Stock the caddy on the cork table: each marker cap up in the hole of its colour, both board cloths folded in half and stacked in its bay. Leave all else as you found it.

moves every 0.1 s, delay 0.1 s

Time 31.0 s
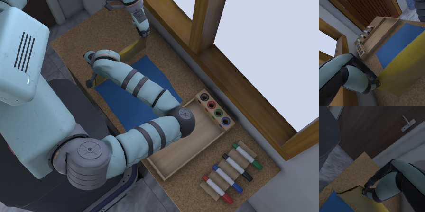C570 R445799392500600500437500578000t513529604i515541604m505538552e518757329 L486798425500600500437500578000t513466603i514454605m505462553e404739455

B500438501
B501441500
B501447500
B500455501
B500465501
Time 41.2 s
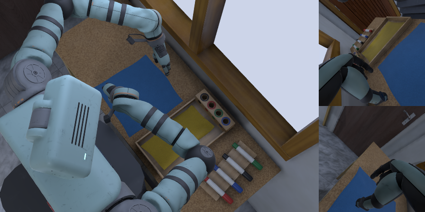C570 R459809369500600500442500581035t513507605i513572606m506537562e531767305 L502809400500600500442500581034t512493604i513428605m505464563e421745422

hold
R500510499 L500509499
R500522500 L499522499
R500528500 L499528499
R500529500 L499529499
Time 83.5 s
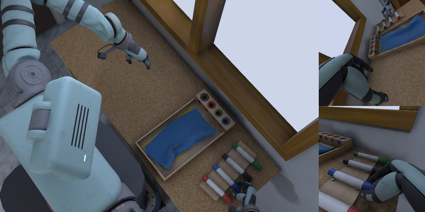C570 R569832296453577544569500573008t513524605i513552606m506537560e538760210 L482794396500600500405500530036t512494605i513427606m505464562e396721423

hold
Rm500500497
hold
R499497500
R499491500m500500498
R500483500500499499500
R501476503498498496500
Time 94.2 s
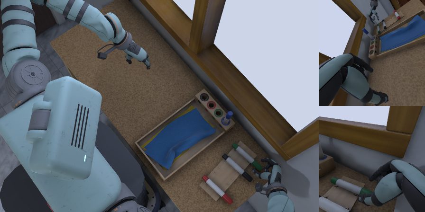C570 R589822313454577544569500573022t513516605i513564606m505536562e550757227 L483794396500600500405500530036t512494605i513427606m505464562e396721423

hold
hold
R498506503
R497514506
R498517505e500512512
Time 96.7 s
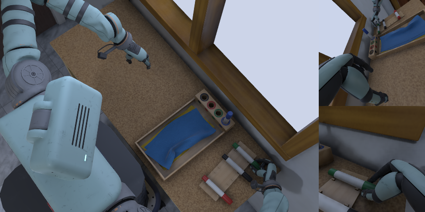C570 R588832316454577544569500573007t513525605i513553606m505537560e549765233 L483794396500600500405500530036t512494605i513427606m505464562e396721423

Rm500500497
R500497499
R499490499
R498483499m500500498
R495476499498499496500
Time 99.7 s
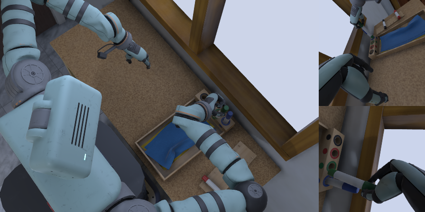C570 R554793356570570486521498598007t513525604i513553606m505538553e559744277 L482794396500600500405500530036t512494605i513427606m505464562e396721423

R502503515498498495500
R503502507499499498500
hold
hold
hold
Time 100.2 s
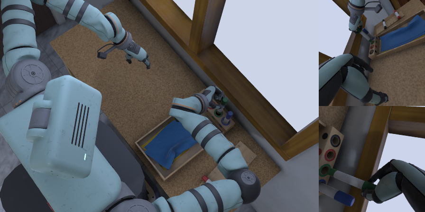C570 R555794362575564485519500598007t513525604i513553606m505538553e556746285 L482794396500600500405500530036t512494605i513427606m505464562e396721423

hold
hold
R500498498
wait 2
R499504499499500500500
R499509500497500500500
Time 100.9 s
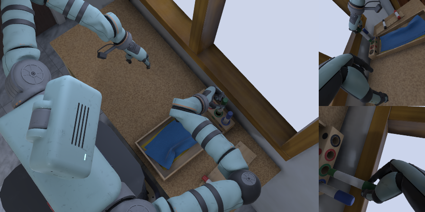C570 R555794361575564485519500598007t513525604i513553606m505538553e556746284 L482794396500600500405500530036t512494605i513427606m505464562e396721423

R499510500
R499509499
R500510499e498503503
R500512499e498503503
R500513499
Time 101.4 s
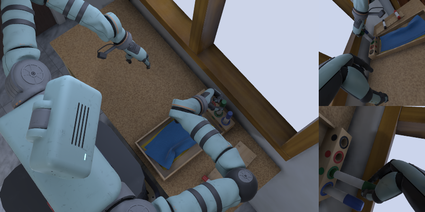C570 R555801362575564483519503598007t513525604i513553606m505538553e555748286 L482794396500600500405500530036t512494605i513427606m505464562e396721423

R500514498
R499511499
R499508499
hold
R500500498
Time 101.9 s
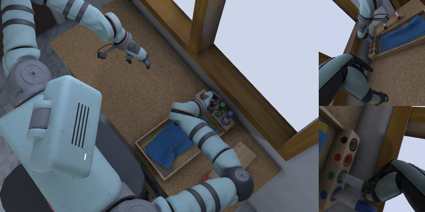C570 R555808362575564483519503598007t513525604i513553606m505538553e553752286 L482794396500600500405500530036t512494605i513427606m505464562e396721423

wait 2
Rt501508498i502490497
Rt500503499i500497499
Rt500499500i500501500
Rt500499500i500501500
Rt500498500i500502500
Rt500498500i500502500
Rt501494500i500506500m500500501
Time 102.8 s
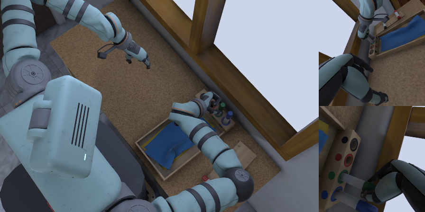C570 R555808362575564484519503598011t513523604i513555606m505538553e553752286 L482794396500600500405500530036t512494605i513427606m505464562e396721423

Rt500494500i500506500m500501503
Rt500496500i500504499m500499505
Rm500500505
Rm500500505
Rm500499504
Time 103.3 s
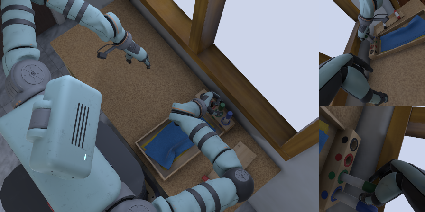C570 R555808362575564484519503598019t513518605i513561605m505537558e553752286 L482794396500600500405500530036t512494605i513427606m505464562e396721423

R498497499m500499503
R494492499m500499502
R489487499t500499500i500501500
R488484496502501504500m500500501
R489483491505503509500e505494492
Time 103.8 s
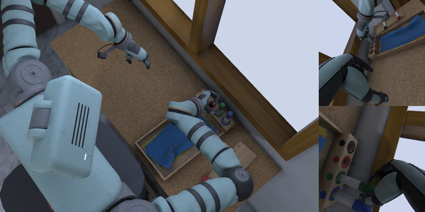C570 R551804362574565484519503598019t513517604i513561605m505536562e553752287 L482794396500600500405500530036t512494605i513427606m505464562e396721423

R493485487507505512500
R496488484508505514500t500499500i500501500
R498490480508505514500
R499492477508505515500t500499500i500501500
R502494474508505515500t500499500
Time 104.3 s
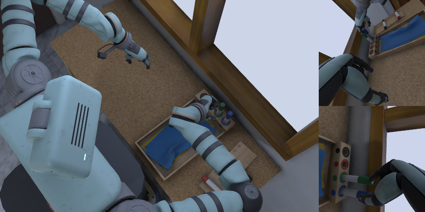C570 R548798354555583488528495596021t513516604i513563605m505536562e557749277 L482794396500600500405500530036t512494605i513427606m505464562e396721423

R503496471508505515500t500499500i500501500
R504497469508505514500
R505499466508505514500e503488454
R507502464508505515500
R508503462508505515500
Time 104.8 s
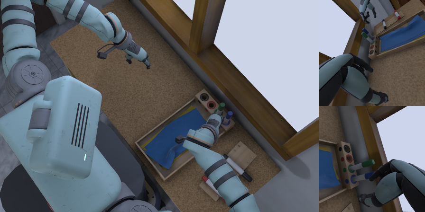C570 R549798337529596498539490592022t512516604i513564605m505536562e561745253 L482794396500600500405500530036t512494605i513427606m505464562e396721423

R509505461508505515500
R509507460508505515500
R509508459508505515500
R510509459508505515500
R510511460508505515500
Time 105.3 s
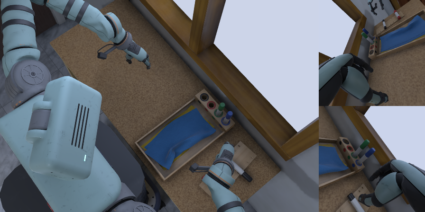C570 R554802316501599512550489586022t512515604i513564605m505536562e555736224 L482794396500600500405500530036t512494605i513427606m505464562e396721423

R509512461508505515500
R509513462508505515500
R508514464508504515500
R508515467508504515500
R507516470508505515500
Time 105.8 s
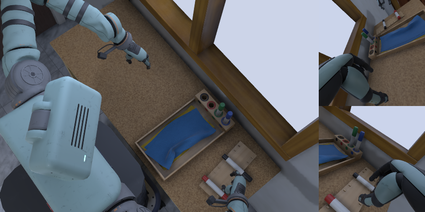C570 R559810296475593527560493580022t512515604i513564605m505536562e546726209 L482794396500600500405500530036t512494605i513427606m505464562e396721423

R506517475508505515500
R505518480508505515500
R503518485507504512500e501516501
R501517490505503509500e500518500
R500510495503502505500e502511503
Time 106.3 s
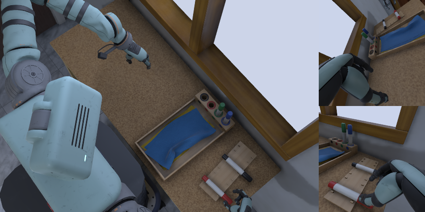C570 R562820285455579542568499573022t512515604i513564605m505536562e546729208 L483794396500600500405500530036t512494605i513427606m505464562e396721423

Re502503503
hold
R498499500
R498500500
R497506502
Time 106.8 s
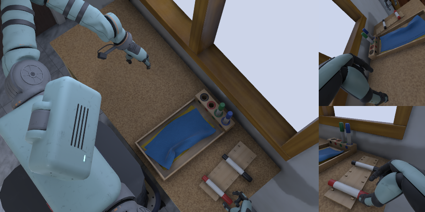C570 R562822284454577544569500573022t512515604i513564605m505536562e546731209 L482794396500600500405500530036t512494605i513427606m505464562e396721423

R495513504
R494516505
R495516504
R497514502
R498511500
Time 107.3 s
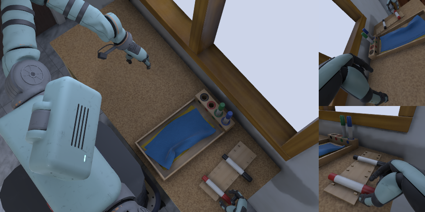C570 R560830286453577544569500573022t512515604i513564605m505536562e546738210 L483794396500600500405500530036t512494605i513427606m505464562e396721423

R498505500
hold
R499499500
Rt500503500i500498500
Rt500505500i500496500
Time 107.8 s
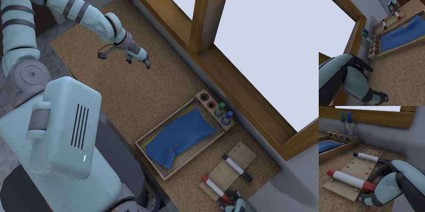C570 R559833286454577544569500573022t512516604i513564605m505536562e546741211 L483794396500600500405500530036t512494605i513427606m505464562e396721423

Rt500505500i500496500
Rt500505500i500496500
Rt500504500i500496500
Rt500504500i500496500
Rt500504500i500496500
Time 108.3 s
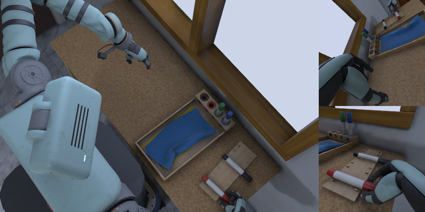C570 R559833286454577544569500573012t513522605i513558605m505536562e546741211 L483794396500600500405500530036t512494605i513427606m505464562e396721423

Rt500504500i500496500
Rt500504500i500496500
Rt500500499i500499500
Rt500504499i500496499m500500499
Rt500508497i501492497m500500497
Rt501511497i502490497
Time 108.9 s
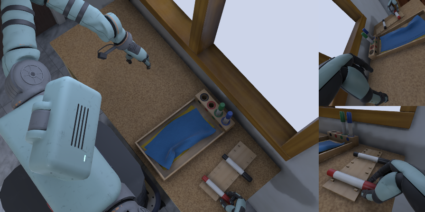C570 R559832286454577544569500573008t513525604i513555605m505536562e546741211 L483794396500600500405500530036t512494605i513427606m505464562e396721423

Rm500500497
Rm500500497
hold
Rm500500497
hold
hold
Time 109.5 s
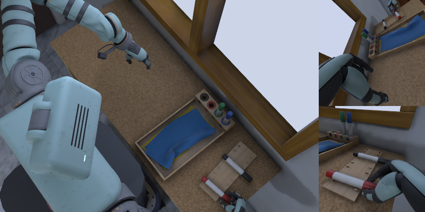C570 R559833286454577544569500573006t513526604i514554605m505537556e546741211 L483794396500600500405500530036t512494605i513427606m505464562e396721423

R499498500m500500498
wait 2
R499491500m500501498
R498482501
R497475503498499496500
R497471506495497491500
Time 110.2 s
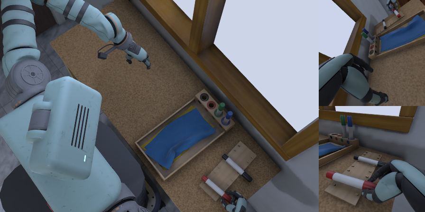C570 R559828287454577544569499573007t513526604i514554605m505538553e546738210 L483794396500600500405500530036t512494605i513427606m505464562e396721423

R496470511493496487500
R496470515492495485500
R495472519492495485500
R495473523493495485500
R495474526492495485500
